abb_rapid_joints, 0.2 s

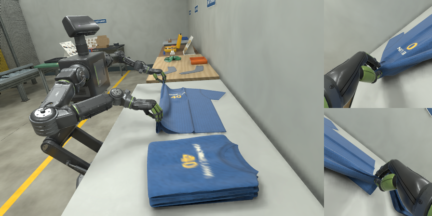R joints 2 75 -14 136 -163 55 -115, 455 -310 80, 44 -1 -90, 90 -1 44, 0, tips 16 45 122, 20 60 126, 3 58 126, -12 51 121, -28 53 109. L joints 43 84 -59 135 14 -51 78, 458 307 78, 43 0 -90, -90 1 -43, 0, tips 17 -44 122, 22 -60 127, 4 -56 125, -13 -51 122, -27 -53 109. Torso joints 329. Base. Camera 542 -1119 503, -7 91 -41, 100 4 -8
T_ROB_R: MoveAbsJ [2.0,75.5,-13.7,135.7,-162.5,54.8,-114.8], vmax, fine, tool0;
T_ROB_R: g_MoveTo 0.0;
T_ROB_R: Set_thumb [16.3,44.8,121.7];
T_ROB_R: Set_index [20.2,60.2,126.5];
T_ROB_R: Set_middle [3.3,58.3,126.2];
T_ROB_R: Set_ring [-12.4,51.1,121.3];
T_ROB_R: Set_little [-28.1,52.6,109.5];
T_ROB_L: MoveAbsJ [42.8,84.3,-59.4,134.8,13.8,-51.0,78.0], vmax, fine, tool0;
T_ROB_L: g_MoveTo 0.0;
T_ROB_L: Set_thumb [17.5,-44.4,122.0];
T_ROB_L: Set_index [22.5,-59.6,126.6];
T_ROB_L: Set_middle [3.6,-56.4,125.2];
T_ROB_L: Set_ring [-12.6,-51.0,122.1];
T_ROB_L: Set_little [-27.2,-52.9,109.2];
Set_torso [328.8];
Set_base [0.0,0.0,0.0];

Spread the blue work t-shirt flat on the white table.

T_ROB_R: MoveAbsJ [-10.7,65.7,-0.5,137.8,-163.8,55.8,-124.2], vmax, fine, tool0;
T_ROB_R: Set_thumb [18.8,69.1,108.6];
T_ROB_R: Set_index [19.3,38.8,117.8];
T_ROB_R: Set_middle [4.3,48.2,121.4];
T_ROB_R: Set_ring [-12.4,50.9,121.3];
T_ROB_R: Set_little [-28.0,52.4,109.5];
T_ROB_L: MoveAbsJ [39.7,86.3,-61.1,136.8,6.8,-50.3,83.6], vmax, fine, tool0;
T_ROB_L: g_MoveTo 0.1;
T_ROB_L: Set_thumb [19.2,-69.3,108.8];
T_ROB_L: Set_index [19.8,-37.7,117.5];
T_ROB_L: Set_middle [4.4,-46.8,120.9];
T_ROB_L: Set_ring [-12.6,-51.0,121.9];
T_ROB_L: Set_little [-27.2,-51.9,109.2];
